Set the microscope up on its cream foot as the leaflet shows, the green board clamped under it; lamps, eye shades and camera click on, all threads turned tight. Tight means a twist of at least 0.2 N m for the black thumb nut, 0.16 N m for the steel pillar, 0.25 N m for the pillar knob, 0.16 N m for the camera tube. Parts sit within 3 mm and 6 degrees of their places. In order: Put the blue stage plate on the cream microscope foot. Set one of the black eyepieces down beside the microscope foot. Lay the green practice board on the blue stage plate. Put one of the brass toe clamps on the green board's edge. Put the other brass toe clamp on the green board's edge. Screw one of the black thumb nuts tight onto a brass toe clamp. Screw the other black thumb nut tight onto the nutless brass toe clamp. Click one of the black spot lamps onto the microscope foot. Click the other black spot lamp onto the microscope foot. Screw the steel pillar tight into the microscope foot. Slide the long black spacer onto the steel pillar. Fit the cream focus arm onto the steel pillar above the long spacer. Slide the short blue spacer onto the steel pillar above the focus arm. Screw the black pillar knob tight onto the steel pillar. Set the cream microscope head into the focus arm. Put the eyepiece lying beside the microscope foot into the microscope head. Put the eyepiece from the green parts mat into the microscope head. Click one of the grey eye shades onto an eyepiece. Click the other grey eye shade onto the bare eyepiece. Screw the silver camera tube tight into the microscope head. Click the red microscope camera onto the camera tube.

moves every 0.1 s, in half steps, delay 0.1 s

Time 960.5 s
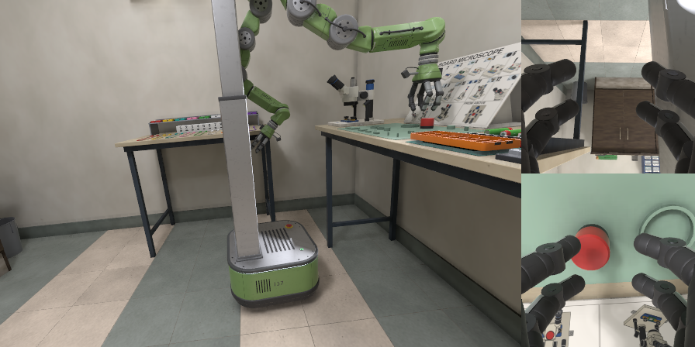C515 R652509482499600501496499600040t518472646i518528646m482528647r482472646e576437491 L485550592433574498503500400050t518533647i518467647m482467647r482533647e471451594

R502502487500496498500
hold
hold
R498498502
hold
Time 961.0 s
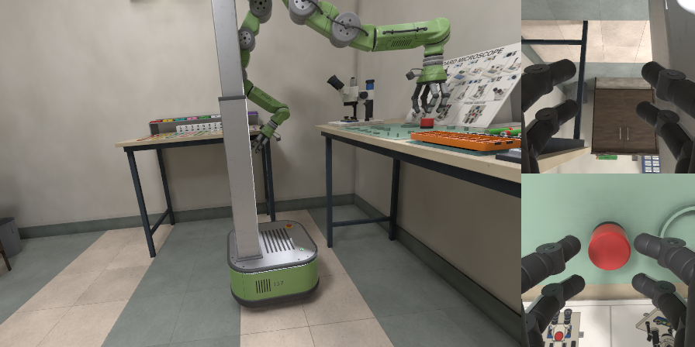C515 R653510479500600501493499600040t518472646i518528646m482528647r482472646e577436488 L485551592433574498503500400050t518533647i518467647m482467647r482533647e471451594

R500500502
hold
R498498502
hold
hold
hold
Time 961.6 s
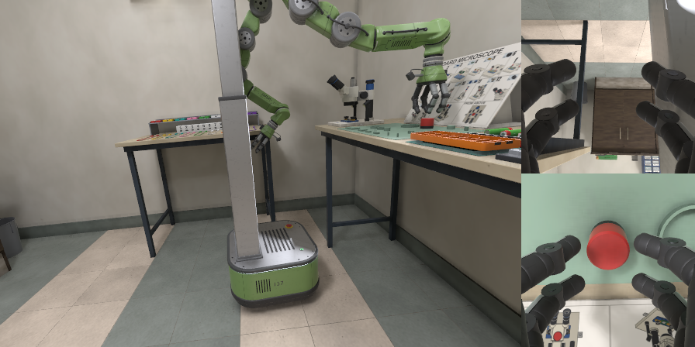C515 R653510480500600501493499600040t518472646i518528646m482528647r482472646e577436489 L485551592433574498503500400050t518533647i518467647m482467647r482533647e471451594

R500520502e504512501 Le492508500
R502540502
R500544500
R500530500
R496520501
